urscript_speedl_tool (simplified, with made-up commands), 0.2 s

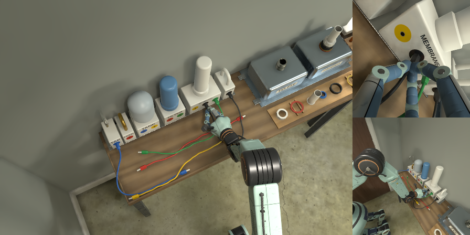R 138 1354 561, -39 40 83, 70 -46 55, 0, tips 0 -7 147, 3 2 143, -7 6 147. Base. Camera 1414, 0 93 36, 100 1 0

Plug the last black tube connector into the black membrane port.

speedl(in_tool([0.010, 0.007, 0.022, 0.00, 0.00, 0.00]), a=5)
rq_move(255)
set_thumb([0.000, 0.000, 0.000])
set_index([0.000, 0.000, 0.000])
set_middle([0.000, 0.000, 0.000])
set_base([0.000, 0.000, 0.00])
